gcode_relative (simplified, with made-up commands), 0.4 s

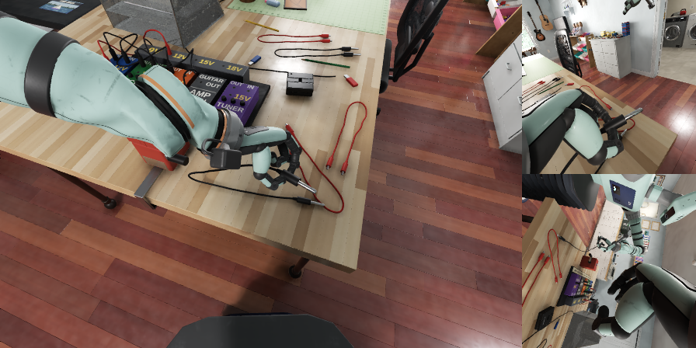R 499 -423 300, 68 44 -59, -46 88 13, 12, tips 14 22 90, 15 56 92, 6 36 63. L 381 -52 162, -37 -42 -83, -75 66 0, 4, tips 14 -27 90, 15 -48 91, 5 -38 53. Base. Head -1 44. Camera 192 -4 474, 54 -2 -84, -2 -100 0

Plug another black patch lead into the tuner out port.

T1 G91 G1 X0.0 Y0.0 Z0.0 A0.0 B0.0 C0.0 S12.6
T2 G91 G1 X1.9 Y0.9 Z0.2 A0.5 B-0.5 C-0.3 S0.0
